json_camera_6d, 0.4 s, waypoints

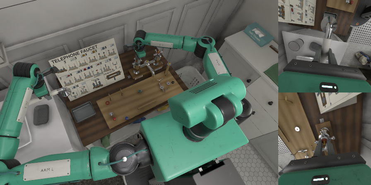R -8 -229 1212, -7 47 88, -41 -82 40, 17. L -456 14 862, -7 46 88, 49 78 -38, 23. Base. Camera 1141, 7 -46 -88
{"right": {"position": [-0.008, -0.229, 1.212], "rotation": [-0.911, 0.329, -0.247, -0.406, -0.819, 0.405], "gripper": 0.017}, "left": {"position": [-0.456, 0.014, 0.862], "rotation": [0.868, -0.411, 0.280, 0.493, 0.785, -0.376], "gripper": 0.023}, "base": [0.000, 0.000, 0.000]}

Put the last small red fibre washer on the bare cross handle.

{"right": {"position": [-0.008, -0.228, 1.212], "rotation": [-0.911, 0.329, -0.247, -0.406, -0.820, 0.405], "gripper": 0.031}, "left": {"position": [-0.456, 0.014, 0.861], "rotation": [0.868, -0.411, 0.279, 0.493, 0.785, -0.376], "gripper": 0.000}, "base": [0.000, 0.000, 0.000]}
